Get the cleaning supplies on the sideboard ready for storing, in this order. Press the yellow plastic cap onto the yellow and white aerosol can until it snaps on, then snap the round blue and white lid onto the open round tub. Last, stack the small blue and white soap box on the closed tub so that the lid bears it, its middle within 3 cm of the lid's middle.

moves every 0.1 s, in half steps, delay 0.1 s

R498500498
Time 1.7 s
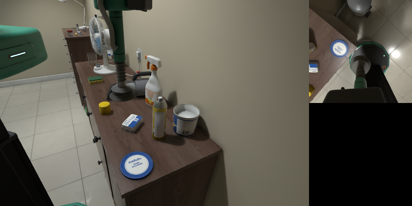C531 R487530311500600500467500405040e426411316

R494506511
R485516531
R476526555
R467536577
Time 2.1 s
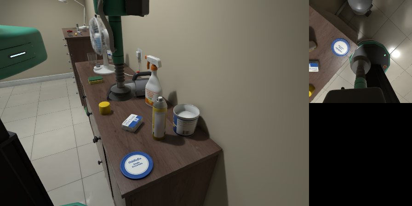C531 R485533316500600500467500405040e426412317

R462542590
R460546595
R458546595
R458548595
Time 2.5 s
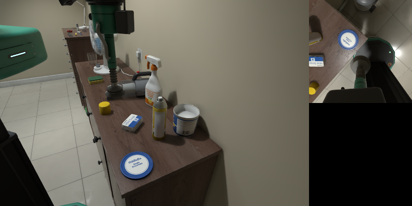C531 R477543338500600499467499405040e428414325

R460546595
R461546597
R461546597
R459548597
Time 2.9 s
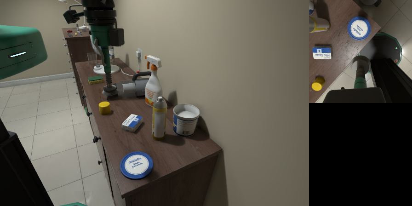C531 R469553358500600499467499405040e431418337

R461546597
R461546597
R461546597
R461546597
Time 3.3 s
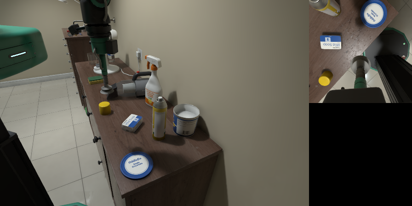C531 R462562376500600499467499405040e433424347

R461546597504498499500
R460546595
R460546595
R460546595
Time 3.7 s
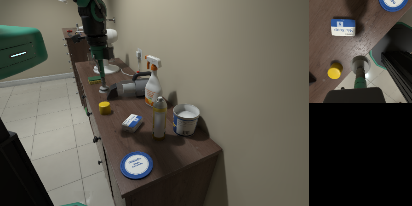C531 R454572397500600499468499405040e431433363

R463548596
R462550594
R465552586
R469556577
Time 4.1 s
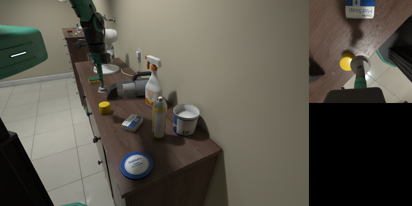C531 R446583417500600499468499405040e428446376

R476554557
R486550533
R494534513
hold
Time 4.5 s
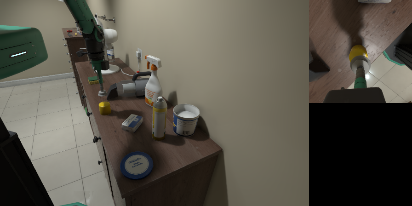C531 R442594428500600499468499405040e425459385

hold
hold
hold
hold
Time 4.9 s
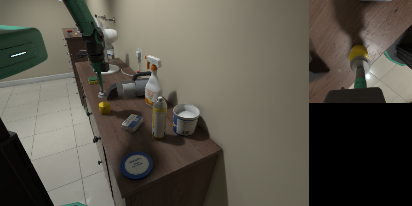C531 R442595428500600500468500405040e425461385

hold
R502498498
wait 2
R502502498
R500518498
R500536500
R500550502
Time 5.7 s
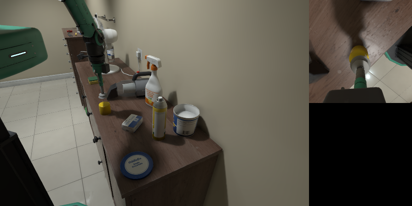C531 R442597428500600500468500405040e425462386

R500554502
R500544498
R500530498
R502516498
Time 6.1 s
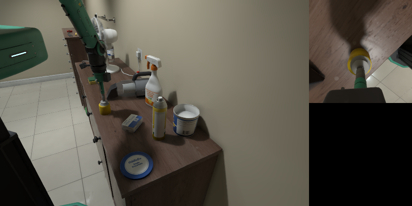C531 R442607429500600500468500405040e426471388

R501510496
hold
hold
R500500498500500500460
hold
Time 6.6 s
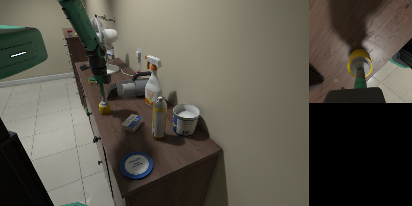C531 R442609429500600500468500405040e426473388

R500502498
hold
hold
hold
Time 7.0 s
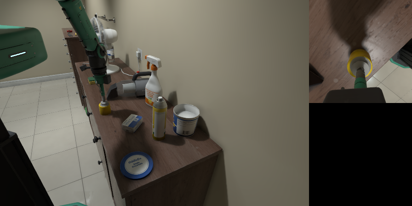C531 R442609429500600500468500405000e426474388

hold
hold
hold
hold
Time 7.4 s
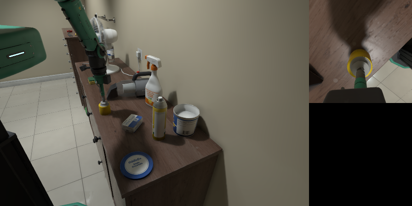C531 R442609429500600500468500405000e426474388

R505478495
R513454492
R531432482
R549426467
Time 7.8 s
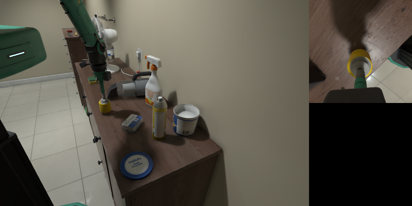C531 R444603428501600500468501405000e426470387

R565424456
R570426451
R574430450
R575432452
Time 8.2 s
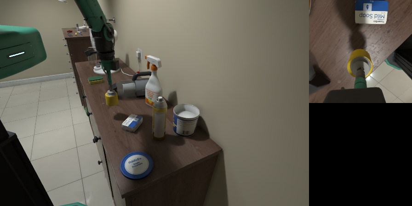C531 R459586418500600501468501405000e434453377

R574434450
R574434450
R576432449
R576432449
